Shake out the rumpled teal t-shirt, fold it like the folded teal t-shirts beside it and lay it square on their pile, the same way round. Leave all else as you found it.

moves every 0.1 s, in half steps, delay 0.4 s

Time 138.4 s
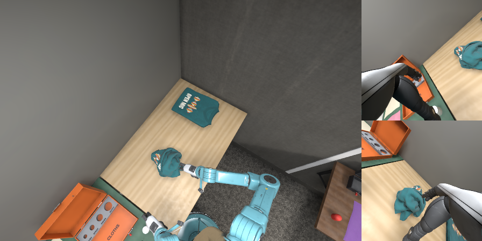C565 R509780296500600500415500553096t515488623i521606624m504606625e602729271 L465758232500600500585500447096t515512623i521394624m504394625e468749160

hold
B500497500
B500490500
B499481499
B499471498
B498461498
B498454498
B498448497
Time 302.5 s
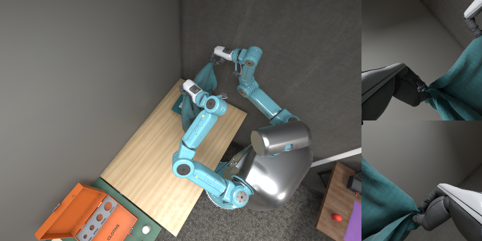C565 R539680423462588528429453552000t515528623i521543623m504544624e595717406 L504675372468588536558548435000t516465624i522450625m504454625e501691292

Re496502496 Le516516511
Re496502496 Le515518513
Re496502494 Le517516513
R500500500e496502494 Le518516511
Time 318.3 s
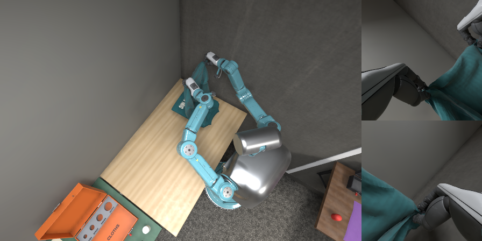C565 R538735475461579547449439561000t515529623i521543623m504544624e610770425 L505730423462577552545564438000t516465624i522450626m504454625e505725317

R471536519502496502500 L473536519
R471534519502496504500 L471532519
R471534517504498504500 L471534517502500502500
R471534517504498502500 L471534517
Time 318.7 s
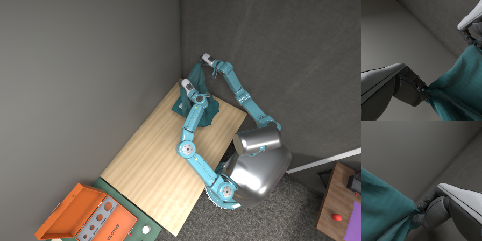C565 R532742479459578547448438559000t515529623i521543623m504544624e608774424 L499737427462576552545565438000t516465624i522450626m504454625e503730318

R473534519504498502500 L471534517504500502500
R473532519502496502500 L471534519
R471534519502496502500 L471534519
R471534517504498504500 L471534517502500502500
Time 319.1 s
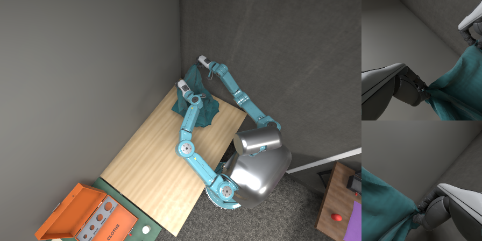C565 R524751484456576548448435556000t515529623i521543623m504544624e606778422 L492746431461575553544566439000t516465624i522450626m504454625e502736320

R473534517504498504500 L471534517
R473534519502496502500 L471534519504500502500
R471534519502496502500 L473534519
R471534519504498502500 L471534517
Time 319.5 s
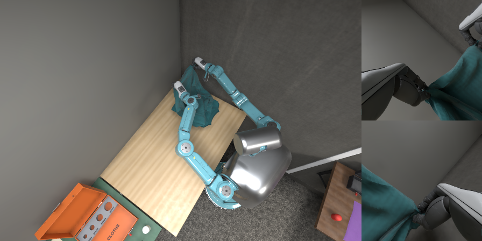C565 R519757487454575548448434554000t515529623i521543623m504544624e605779421 L487752435461574554544567440000t516465624i522450626m504454625e502740322

R473530517504498502500 L473532515502500502500e509516512
R486518509 L484520509
hold
R500500500
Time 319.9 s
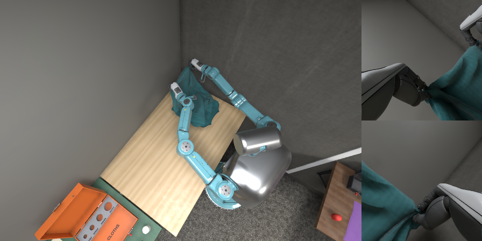C565 R513764491451573548448432552000t515529623i521543623m504544624e602779419 L480760439460573556543569441000t516465624i522450626m504454625e503746324

R500500500
hold
hold
hold
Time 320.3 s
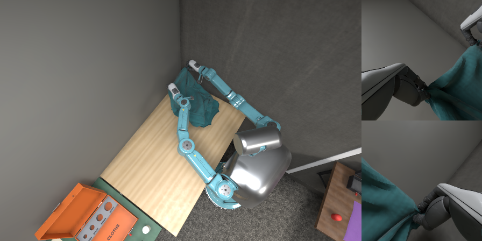C565 R509769493450572549448430550000t515529623i521543623m504544624e600778418 L477764441459572556542569442000t516465624i522450626m504454625e504749326

hold
hold
hold
hold
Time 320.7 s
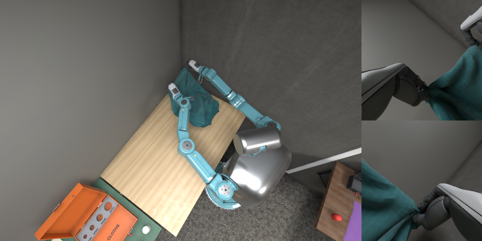C565 R509769493450572549448430550000t515529623i521543623m504544624e599778418 L477764441459572556542569442000t516465624i522450626m504454625e504749326

hold
hold
R510504494492500494500 L510506494492498494500
R519510487485500485500 L523512489483496487500
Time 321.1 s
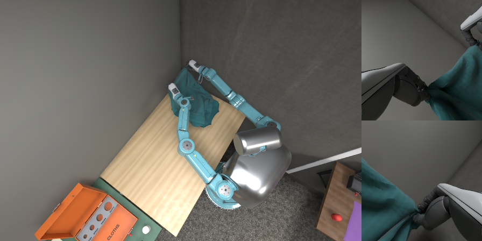C565 R509769493450572549448430550000t515529623i521543623m504544624e599778418 L477764441459572556542569442000t516465624i522450626m504454625e504748326

R525512485483500481500 L529514485479496483500
R525514485481500481500 L529514485479496483500
R523514487481500481500 L527514485481496485500
R523512487481500481500 L527514485481494485500
R525512485481500481500 L527516483479494485500
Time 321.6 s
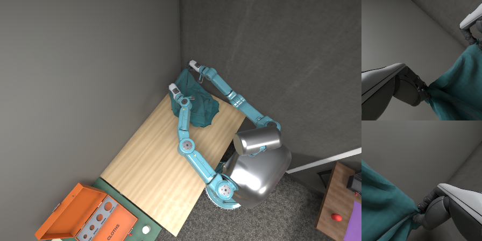C565 R511770492454577545445436554000t515529623i521543623m504544624e600778419 L479765439462577551546564438000t516465624i522450626m504454625e505747326

R525516485483500481500 L529516483479496483500
R527520483483500481500 L531522481479496483500
R531526481481500481500 L533526480479496483500
R535528480481500481500 L537530480481496483500
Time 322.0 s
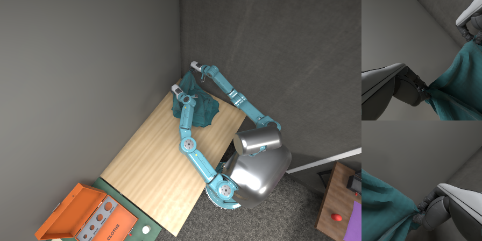C565 R517773489466588534437452561000t515528623i521543623m504544624e601775420 L485769436470588538555548432000t516465624i522450626m504454625e507745327

R535530480481500481500 L537530480481494483500
R533530480481500481500 L537532478481494483500e512500509
R533528480481500481500 L537532478481496483500e512498509
R535528480483500481500 L537530478481496483500
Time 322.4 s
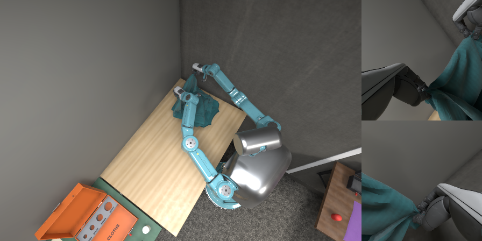C565 R523778484478595521432469566000t515528624i521543623m504544624e602773421 L492774431481595523562530428000t516465624i522450626m504454625e510744329

R533526482483498483500 L533528480481496483500
R521518489488500489500 L521520487486498489500
R506506496 L508508494
hold
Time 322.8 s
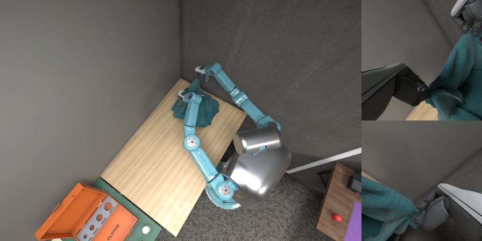C565 R531785480492599508429488569000t515528624i521543623m504544624e604774422 L501781426492599509567512427000t516465624i522450625m504454625e512745331

hold
hold
hold
hold
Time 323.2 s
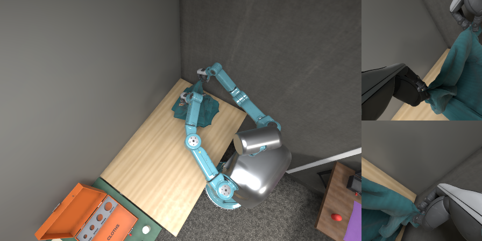C565 R536788477500600500429500570000t515528624i521543623m504544624e605774422 L506785423500600500569500428000t516465624i522450625m504454625e514746332

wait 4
R512514493 L512514493500498500500
R525528483 L525530483
R531536481 L531538479500498500500
R529534481e540538504 L531538479
R529534481 L531538481500498498500
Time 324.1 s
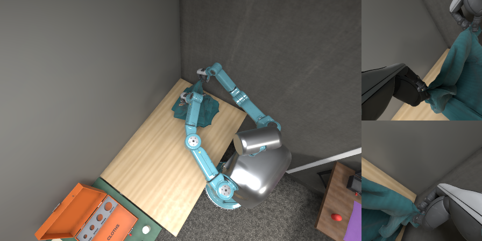C565 R536788477500600500428499570000t515528624i521543623m504544624e604774422 L506785423500600500569500428000t516465624i522450625m504454625e514745332

R531534481 L531536479
R531534481 L531536479498498500500
R529532483 L531534481
R517522489 L519520489
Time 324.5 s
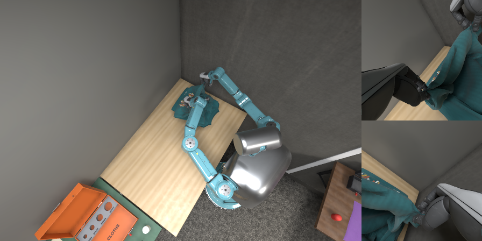C565 R543797472500600501429499570000t515528624i521543623m504544624e614785423 L513794418500600500570500429000t516465624i522450625m504454625e509749330

L506508496
hold
hold
hold
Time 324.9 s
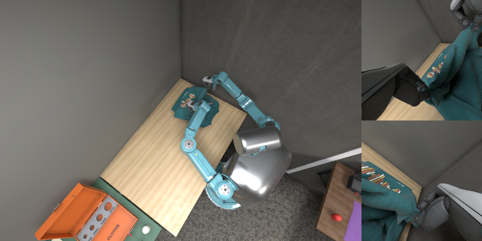C565 R548803469500600501429499570000t515528624i521543623m504544624e620790422 L519800414500600500571500429000t516465624i522450625m504454625e508752329

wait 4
Re492504496
Re479514487
Re467522480
R500500500e461522476 Le498492498
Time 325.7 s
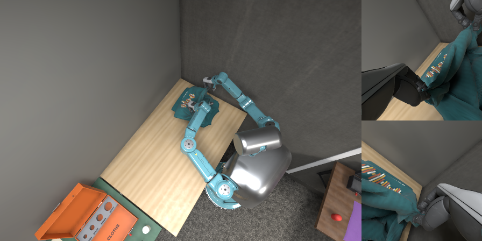C565 R548803469500600500428500570000t515528624i521543623m504544624e621791422 L519801414500600500571500429000t516465624i522451625m504454625e507752329

Re459518474
hold
Re486504491
L500500500
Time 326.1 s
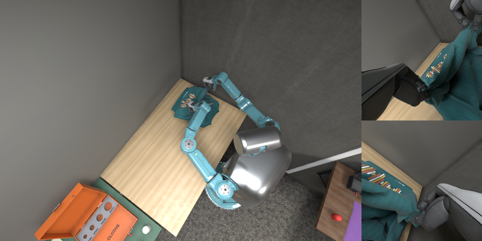C565 R548803469499600500428499570000t515528624i521543623m504544624e617794419 L519801414500600499571500429000t516465624i522451625m504454625e507752329

hold
R500500500
hold
hold
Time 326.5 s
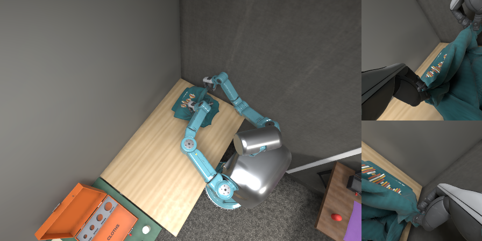C565 R549803469500600500429500570000t515528624i521543623m504544624e611797415 L519801414500600499571500429000t516465624i522451625m504454625e508751329

R500492500 L500492500e500510500
R502478498e502476498 L502478498e504514498
R502462498e506458496 L502464498e510508496
R502450498e504446496 L502452498502500500500e516498495
R500446500e502442496 L500448498e518490497
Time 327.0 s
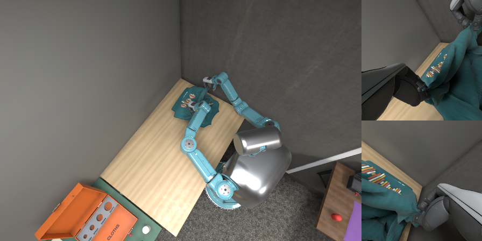C565 R549803469500600500429500570000t515528624i521543623m504544624e611797415 L519800414500600500571500429000t516465624i522451625m504454625e508751329

R498452500e502446494 L500454500e520484497
R500460500e502450492 L500460500e520480497
R500460500e502450492 L500460500e520478497
R500458500e504450492 L500458500e520476497
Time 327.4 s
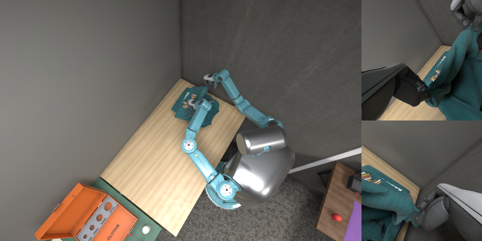C565 R549794469500600500429499570000t515528624i521543623m504544624e612789415 L519791414500600500571500429000t516465624i522451625m504454625e509752328

R500458500e504450492 L500460500e522476499
R500462500e502450492 L500462500e522474499
R500460500e502450492 L500460500e524476499
R500462502e502450492 L500462502e526478499
